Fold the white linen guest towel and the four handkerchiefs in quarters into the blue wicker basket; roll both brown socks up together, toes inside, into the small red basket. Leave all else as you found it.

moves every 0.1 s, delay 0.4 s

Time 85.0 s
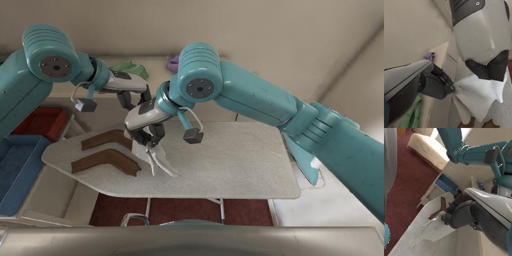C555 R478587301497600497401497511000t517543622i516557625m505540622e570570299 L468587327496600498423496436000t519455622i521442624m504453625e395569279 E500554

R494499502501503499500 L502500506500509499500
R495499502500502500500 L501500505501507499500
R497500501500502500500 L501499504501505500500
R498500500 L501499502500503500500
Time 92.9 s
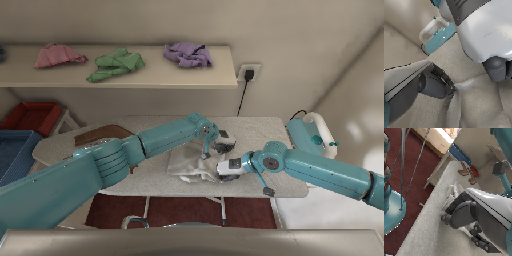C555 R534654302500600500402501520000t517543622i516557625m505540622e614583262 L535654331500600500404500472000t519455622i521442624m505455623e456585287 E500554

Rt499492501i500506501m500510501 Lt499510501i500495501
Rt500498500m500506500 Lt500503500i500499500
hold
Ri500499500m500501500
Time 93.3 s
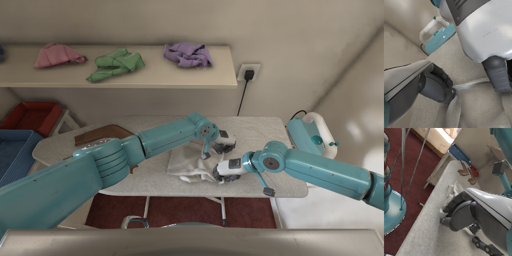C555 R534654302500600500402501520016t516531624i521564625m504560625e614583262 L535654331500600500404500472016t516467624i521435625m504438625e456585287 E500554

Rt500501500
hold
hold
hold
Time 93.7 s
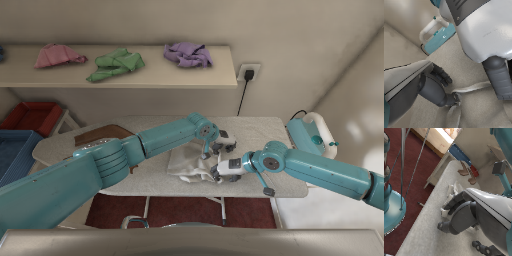C555 R534654302500600500402501520032t515523625i521571626m504570625e614583262 L535654331500600500404500472032t515477624i521430626m504430625e456585287 E500554

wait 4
R501494500 L499494500e495496505
R502486500501501500500 L498486500500499501500e490492509
R503477500501502500500 L496478500e485491510
R505472499500502500500 L493473499500498500500e482492509
R505472500500502501500 L491472498500498500500
R505476500500503501500 L489474499499497500500
R504482500499504500500 L486480499499496500500
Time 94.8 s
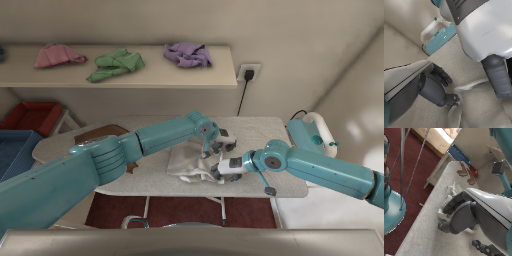C555 R535651302500600501402500521031t515524625i521570626m504570625e616582262 L535651331500600500404500471032t515477624i521430625m504430625e454584289 E500554

R504487501499505500500 L484484499500495500500
R504490500500505500500 L481486498500495500500
R504491499500505500500 L480487498500495500500
R504491500500505500500 L477489498499494500500
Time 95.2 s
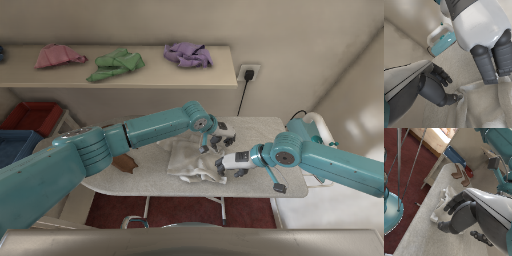C555 R537641302500600501403499524031t515524625i521570626m504570625e620577261 L532641331500600501405500469032t515477624i521430625m504430625e445581292 E500554

R504492501500505500500 L475489498499494500500e477503494
R503493500500505500500 L473489498500495500500
R504493500500505500500 L471491498500495501500
R504493500500505500500 L468491498500494501500
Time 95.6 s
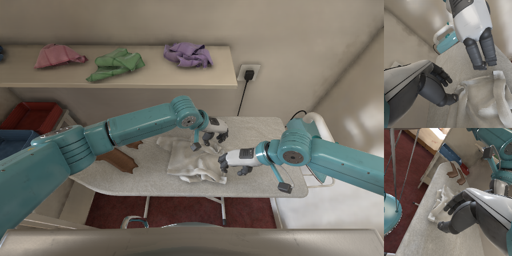C555 R539635302500600500405500532031t515524625i521570626m504570625e622574260 L523633330500600500408500461032t515477624i521430625m504430625e435580292 E500554

R503494500500505500500 L466492498500494500500
R503495501500505500500 L463493498499495500500
R503495501500505500500 L461493498499495500500
R503496500500505500500 L459493498500495500500
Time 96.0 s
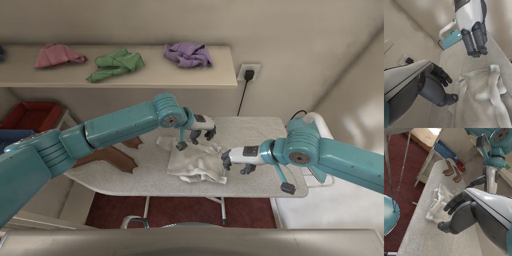C555 R540631303500600501408499539031t515524625i521570626m504570625e624573258 L511628329500600500412500453032t515477624i521430625m504430625e424580289 E500554

R502497500500505500500 L457495497500494500500
R502497500500505499500 L455496497499494500500
R502497500500505499500 L453496498499495500500
R501498501500505500500 L450497498500495501500
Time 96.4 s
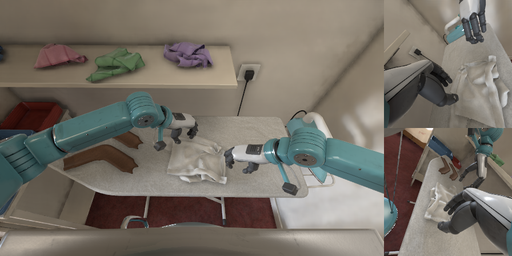C555 R542629303500600501411499546031t515524625i521570626m504570625e626572257 L495625328500600500416500446032t515477624i521430625m504430625e410578284 E500554

R501498501500505500500 L449498498500494501500
R501499500500505500500 L452498498500495500500e471478476
R501500500500504500500 L457499498500496500500
R500500500500503500500 L467499498500497500500
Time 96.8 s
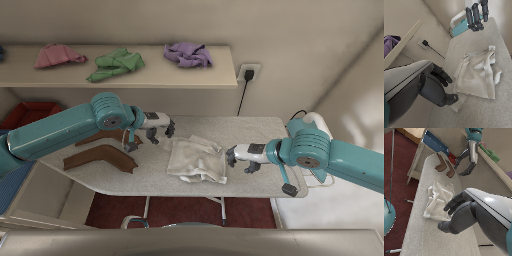C555 R543627303500600501415500553031t515524625i521570626m504570625e626572255 L476623327500600500421500439032t515477624i521430625m504430625e395574275 E500554

L477500499499498500500
R500500500500501500500 L488500500
hold
L500500500
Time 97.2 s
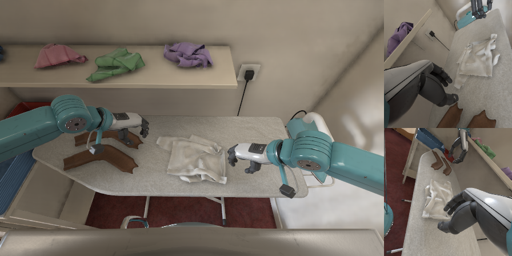C555 R543627303500600500419500559031t515524625i521570626m504570625e626572255 L455622326500600500426500433032t515477624i521430625m504430625e382565264 E500554

hold
L500501500500499500500t500498500i500502500m500502500
L502501502500497500500t500495499i500503499m500501500
L505502504500495500500t500498500i500501500m500501500
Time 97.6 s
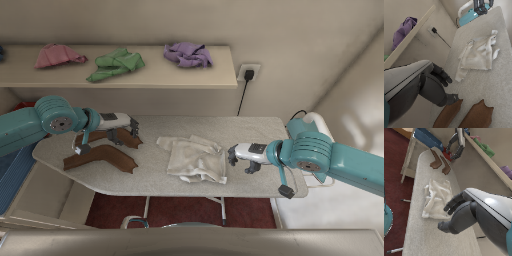C555 R543627303500600500420500560031t515524625i521570626m504570625e626572254 L449622326500600500427500432032t515477624i521430625m504430625e380562261 E500554

L507504506500492500500m500501500
L509506508500489500500
L511508509501487500500
L511510511501485501500
L512512511500484501500
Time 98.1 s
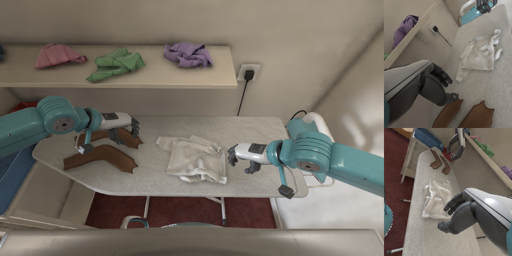C555 R543627303500600500420500560031t515524625i521570626m504570625e626572254 L450622327500600499430500429027t515474624i521432625m504431625e380563262 E500554

L512513511500484500500
L511515510501484500500
L511517510501484500500
L511517510500485500500
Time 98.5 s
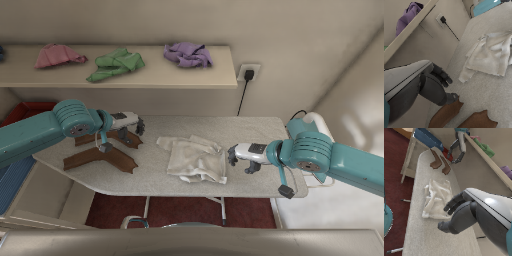C555 R543627303500600500420500560031t515524625i521570626m504570625e626572254 L454626331500600500445500417028t515475624i521431625m504432625e385570264 E500554

L511518510500485500500
L510519509501484501500
L510519509501484501500
L510520509500486500500e523514506
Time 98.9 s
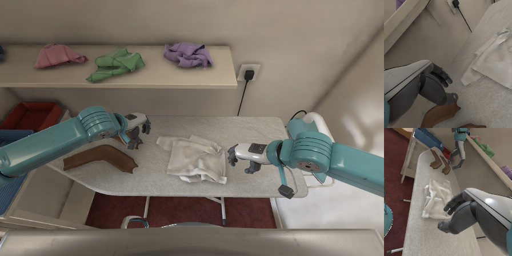C555 R543627303500600500420500560031t515524625i521570626m504570625e626572254 L458631335500600500464500407028t515475624i521431625m504432625e393579267 E500554

L509522509500488500500
L508522508501489500500
L507521506501491500500
L505517505500493500500
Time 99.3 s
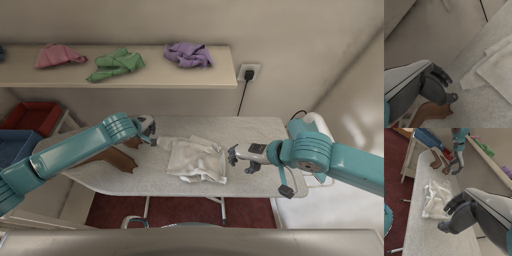C555 R543627303500600500420500560031t515524625i521570626m504570625e626572254 L463639339500600500487500401028t515475624i521431625m504432625e404587269 E500554

L503512503500495500500
L501506501
hold
L500500500
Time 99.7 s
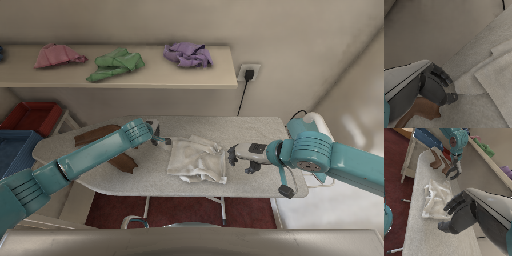C555 R543627303500600500420500560031t515524625i521570626m504570625e626572254 L467650343500600500506500400028t515475624i521431625m504432625e413592271 E500554

hold
hold
L500503500
L500505500
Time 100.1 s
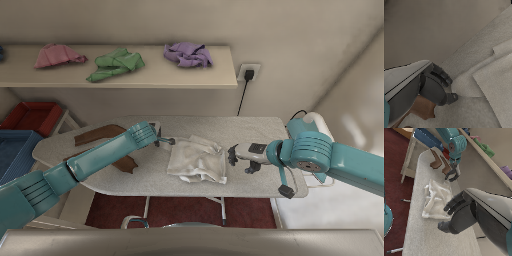C555 R543627303500600500420500560031t515524625i521570626m504570625e626572254 L468653344500600500511500401028t515475624i521431625m504432625e416594271 E500554

L500507500
L500506501
hold
L500501500
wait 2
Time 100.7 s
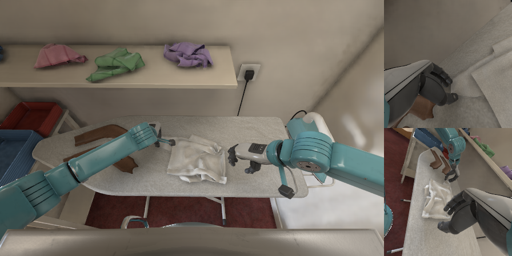C555 R543627303500600500420500560031t515524625i521570626m504570625e626572254 L468655344500600500511500401028t515475624i521431625m504432625e417594271 E500554

hold
L500501500
L500503500
L500504500
L500504500
hold
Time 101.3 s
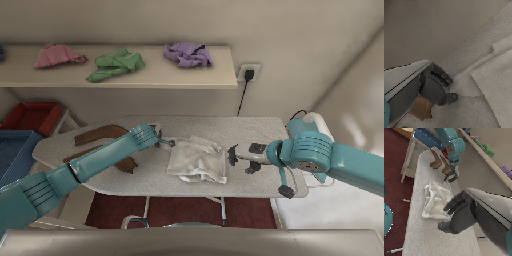C555 R543627303500600500420500560031t515524625i521570626m504570625e626572254 L468656344500600500511500401028t515475624i521431625m504432625e417594271 E500554

R500500501
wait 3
Lt500495500i500504500m500504500
hold
Lt500494500i500504500m500504500
L500503498t500495500i500505500m500504500
Lt500495500i500505500m500504500
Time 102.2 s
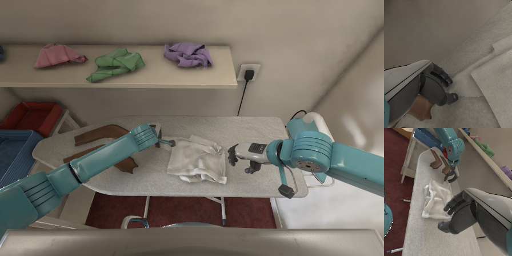C555 R543627303500600500420500560031t515524625i521570626m504570625e626572255 L468656345500600500511500401028t515475624i521432625m504432625e417594271 E500554

Lt500495500i500501500m500504501
L500504498t500495499m500504500
Lt500495500m500505500
Lt500495500m500506500
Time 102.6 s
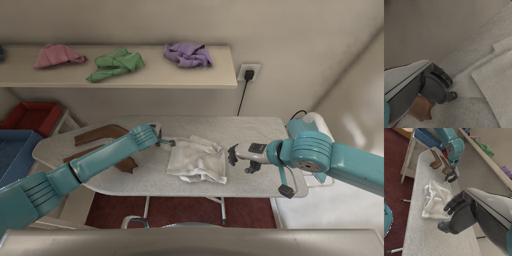C555 R543627303500600500420500560031t515524625i521570626m504570625e626572254 L468656345500600501511501401019t515470625i521434626m504436625e417594271 E500554

Lm500505500
Lt500495500m500505500
Lt500495500m500506500
Lt500494500
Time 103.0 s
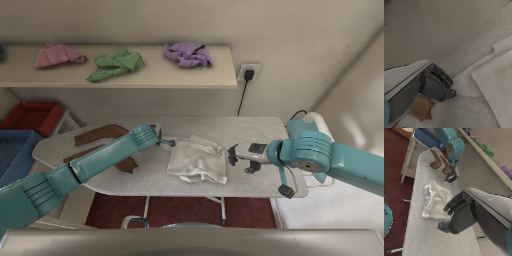C555 R543627303500600500420500560031t515524625i521570626m504570625e626572254 L468656345500600501511501401011t515464624i521434626m504441625e417594271 E500554

Lt500494500m500506500
Lm500506499
Lt501488495i500509498m500506497
Lt502474489i499518495m501511494
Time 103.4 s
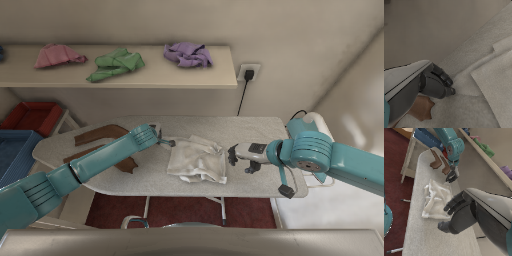C555 R543627303500600500420500560031t515524625i521570626m504570625e626572254 L468656345500600501511501401004t515459625i521434626m504447626e417594270 E500554

Lt503467484i499523492m501513493
Lt502472486
Lt502471485
hold
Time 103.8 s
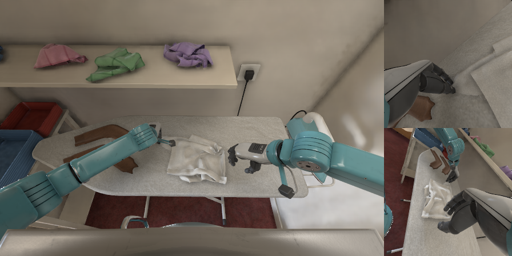C555 R543627303500600500420500560031t515524625i521570626m504570625e626572254 L468656345500600500511500401000t516455625i521436625m504451626e417594271 E500554

Lt502472485i498522491m500503498
hold
hold
hold
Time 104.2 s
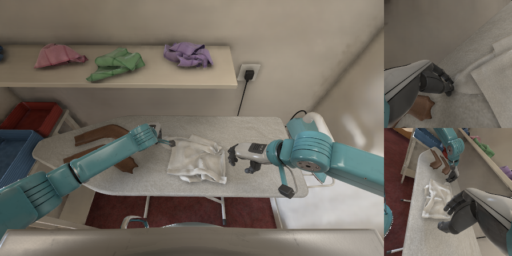C555 R543627303500600500420500560031t515524625i521570626m504570625e626572255 L468656345500600501511501401000t517450624i522437626m505460622e417594271 E500554

hold
hold
L498504499
hold
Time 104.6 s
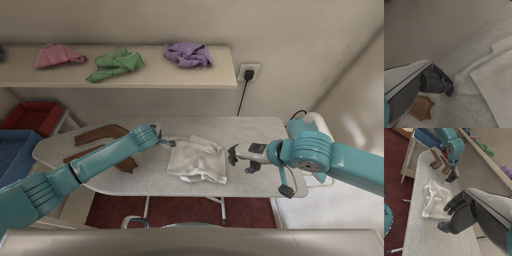C555 R543627303500600500420500560031t515524625i521570626m504570625e626572254 L468656344500600501511501401000t515450624i519437626m505462620e417594271 E500554

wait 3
L499500499m500501499
L497499498
L497495497i501523491
L499490497
L500486496
L499485496
L499484496
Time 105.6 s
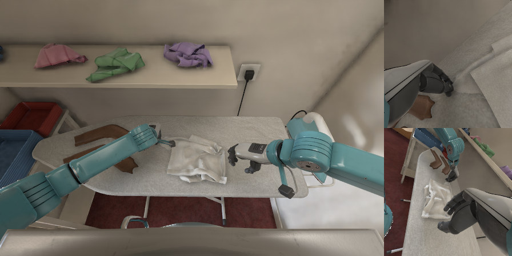C555 R543627303500600500420500560031t515524625i521570626m504570625e626572254 L468656344500600500511500401000t515450624i519437626m505462620e417594270 E500554

L499484496
L499486496
L500488497499499500500
L500491498
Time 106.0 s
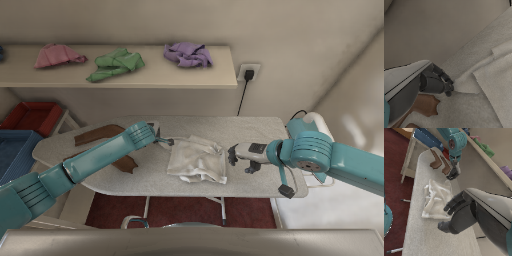C555 R543627303500600500420500560031t515524625i521570626m504570625e626572254 L467650342500600500511500401000t516450624i521437626m505462620e415594270 E500554

L500494498
L500497499
hold
hold
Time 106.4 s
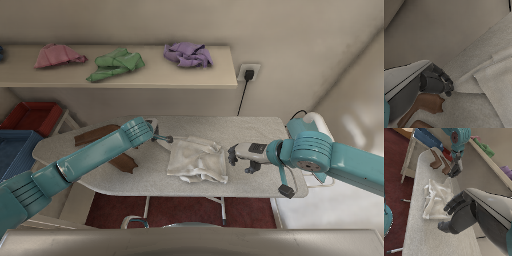C555 R543627303500600500420500560031t515524625i521570626m504570625e626572254 L467644340500600499512499401000t516450624i521437626m505462620e413593270 E500554

L500500500
hold
hold
hold
hold
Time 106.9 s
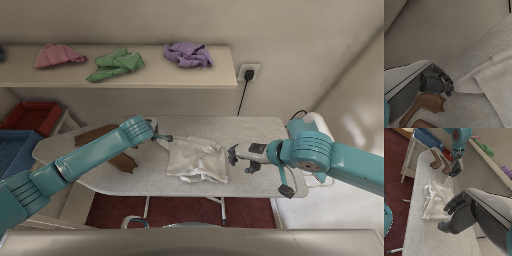C555 R543627303500600500420500560031t515524625i521570626m504570625e626572254 L467643340500600499512499401000t516450624i521437626m505462620e412592270 E500554

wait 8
R501500500 L501497497501502500500
R503501500501499501500 L503493493502505500500
R504501499501498502500 L505488489502508500500
R506502499501498502500 L506484486502510500500
R507503499501498502500 L508480484502512500500e485491498
R508503499501497502500 L509477482503514499500
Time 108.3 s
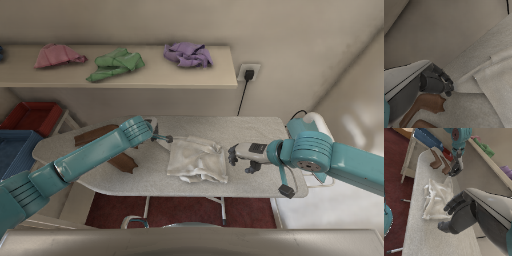C555 R543627303500600501420500560031t515524625i521570626m504570625e626572254 L468642339500600500509500400000t516450624i521437626m505462620e412592269 E500554

R508502500502497502500 L509474483503515499500
R508502500502497502500 L509473484503515500500
R508503499501497503500 L509471487503514500500
R508503499501498503500 L509471488502514499500
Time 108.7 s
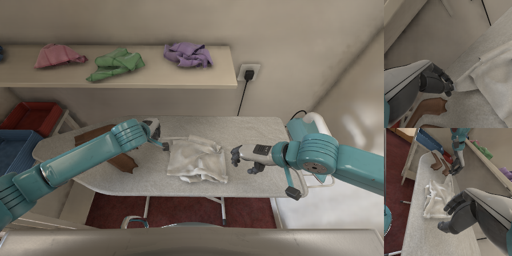C555 R545628303497600502418496558031t515524625i521570626m504570625e628570252 L470636334500600503496503400000t516450624i521437626m505462620e407590268 E500554

R508503499502498503500 L508470491503514498500
R508503499502497503500 L508469493504514497500
R508503499502497504500 L509467494504514496500
R509503499502497505500 L508466494504513495500
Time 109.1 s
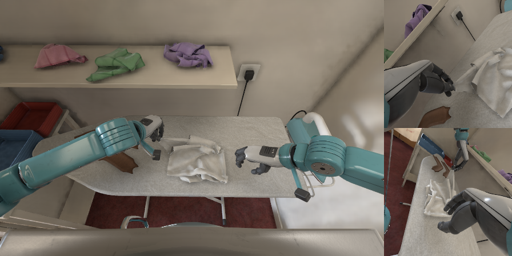C555 R549629303493600504416492553031t515524625i521570626m504570625e631566250 L475622327502600509472509405000t516450623i521437626m505461620e401586268 E500554

R508503498502497505500 L508464495505513495500e488482506
R508503499502497504500 L508463495505513495500e489480507
R508503498502497504500 L508462496505513495500
R509503499503497505500 L508461496505513495500
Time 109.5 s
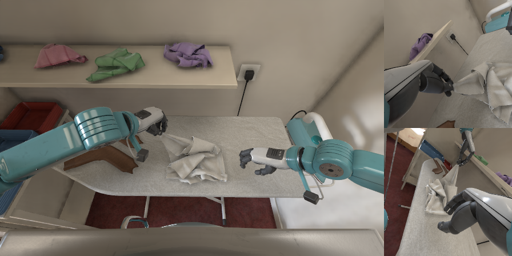C555 R553630302487599507414485549031t515524625i521570626m504570625e633562248 L479608324509599514453516413000t516449623i521437626m505461620e396580269 E500554

R508503498502497505500 L507461496504513495500
R508504498502497504500 L507459497504514495500
R508504498502497504500 L507457498505514495500
R509503498503497504500 L508456498505513495500
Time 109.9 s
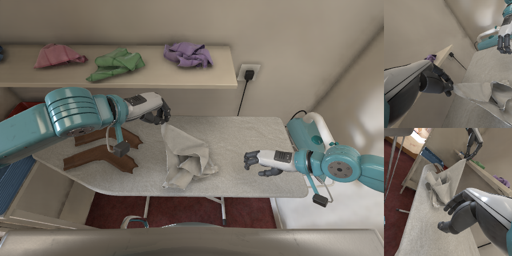C555 R555631302481598509413479546031t515524625i521570626m504570625e635558246 L482594322518597518440526424000t515449623i521437626m505461620e392572272 E500554

R508503498503497505500 L508455498505513494500
R507503498502497505500e500503494 L508455498505513494500
R507503498502497504500e500502496 L506458499504512496500
R506503498502498503500 L506463499503510496500
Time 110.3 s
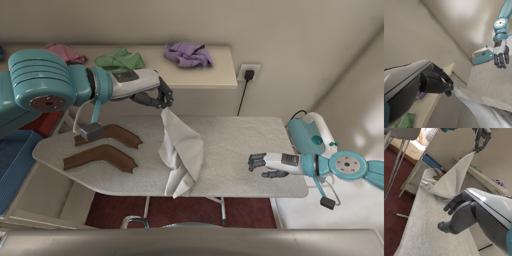C555 R559633301473596512413471540031t515524625i521570626m504570625e636557244 L486573320530593521427536442000t515449623i521437626m505461620e389564275 E500554

R504502499502499503500 L505472500502508497500
R503501499501499502500 L503481500502505498500
L501490500
L500497500500501499500
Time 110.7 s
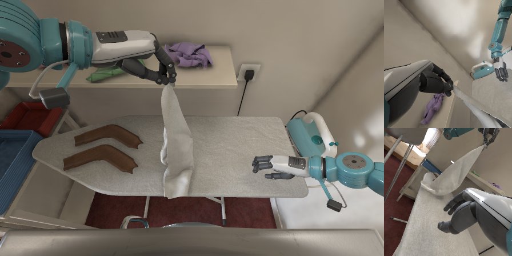C555 R562634300466593514414464536031t515524625i521570626m504570625e636558241 L490554319540589520421545459000t515448623i521437626m505461620e390556280 E500554

hold
hold
hold
R501501500 L500500500
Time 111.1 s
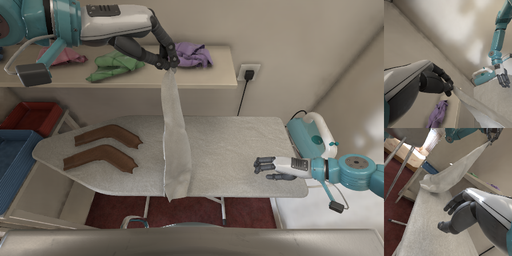C555 R563634300464592514414461534031t515524625i521570626m504570625e636559239 L491547319544588520420548465000t515448623i521437626m505461620e391553283 E500554

L500498500
Re498500500 L500496500e501496500
Re497499500 L500493500e501494499
Re497499500 L500491500e501493499
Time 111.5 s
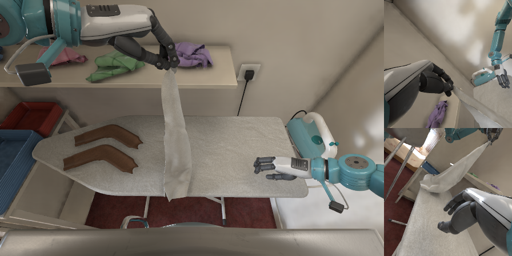C555 R563634300464592514414461534031t515524625i521570626m504570625e636559239 L491547319544587519420548465000t515448623i521437626m505461620e391554283 E500554

Re496499500 L500489500e501491500
Re495498500 L500487500e502489499
R500501500e494497500 L500485500e502487499
Re493497500 L500483500e501485499
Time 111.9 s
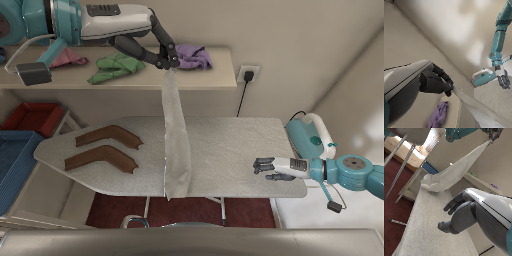C555 R563637300464592514414461534031t515524625i521570626m504570625e635561239 L491547320544587519420548465000t515448623i521437626m505461620e391554283 E500554

Re493497499 L500481500e501483499
Re492496499 L500480500e501482499
Re491495500 L500480500e501481499
Re491495500 L500479500e501480499
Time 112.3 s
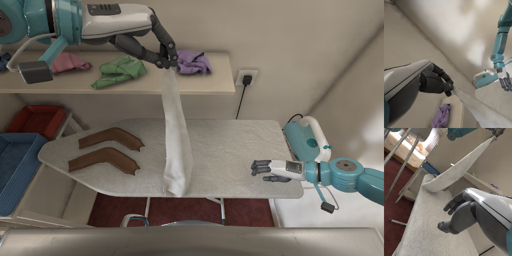C555 R563643301464592514414461534031t515524625i521570626m504570625e633566240 L491547321544588519420548465000t515448623i521437626m505461620e392556284 E500554

Re490495500 L500478500e502481500
Re490494501 L500478500e502481500
Re489494501 L500478500e501480500
Re489494501 L500479500e501480500
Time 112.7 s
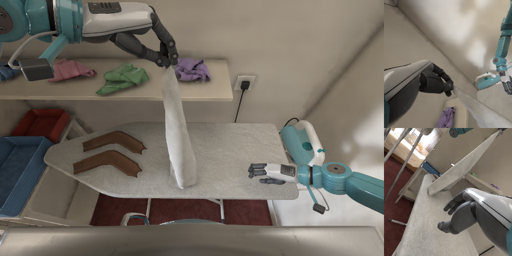C555 R563651302464592514414461534031t515524625i521570626m504570625e630572241 L491547321544587519420548465000t515448623i521437626m505461620e393555284 E500554

Re489494501 L500480500e501481500
Re489494502 L500480500e501482500
Re488493502 L500481500e501482499
R500499500e487493503 L500483500e500483498
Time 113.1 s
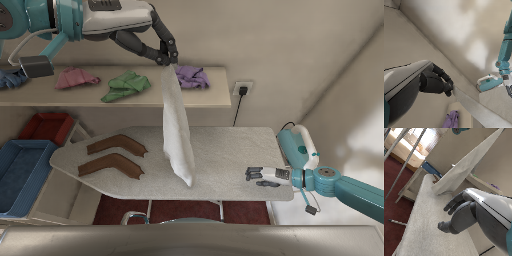C555 R563660302464592514414461534031t515524625i521570626m504570625e625579241 L491546322544588519420548465000t515448623i521437626m505461620e394556285 E500554

Re488494503 L500485500e500485499
Re491495503 L500487500e501487500
Re493496503 L500489500e501490500
Re494496502 L500490500e501492500
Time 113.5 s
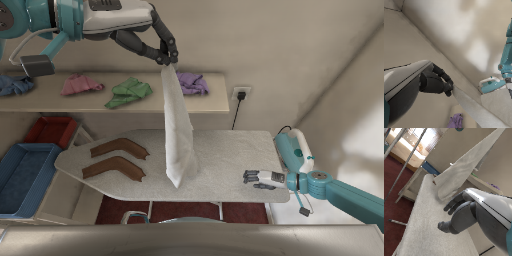C555 R563670303464592514414461534031t515524625i521570626m504570625e620586243 L491546322544588519420548465000t515448623i521437626m505461620e394558285 E500554

L500493500e501494500
R499499500 L500496500
R500499500
hold
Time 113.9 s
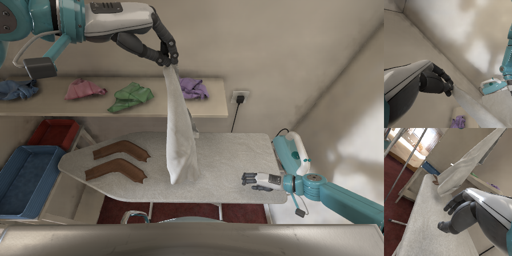C555 R563675303464592514414461534031t515524625i521570626m504570625e615589244 L491547323544588519420548465000t515448623i521437626m505461620e394557285 E500554

hold
L500499500
hold
hold
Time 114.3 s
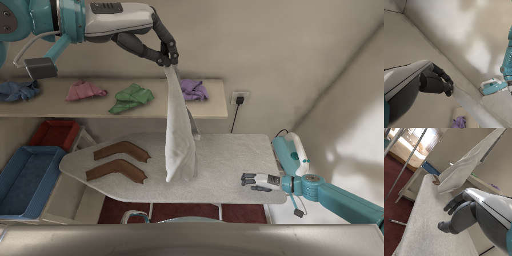C555 R563677303464592514414461534031t515524625i521570626m504570625e614591244 L491547323544588519420548465000t515448623i521437626m505461620e395558285 E500554

R500500500
hold
hold
hold
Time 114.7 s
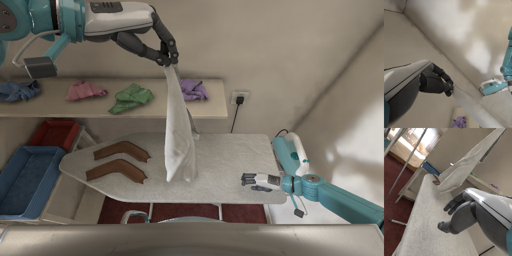C555 R563677303464592514414461534031t515524625i521570626m504570625e614591244 L491547323544588519420548465000t515448623i521437626m505461620e395558285 E500554

hold
hold
hold
hold
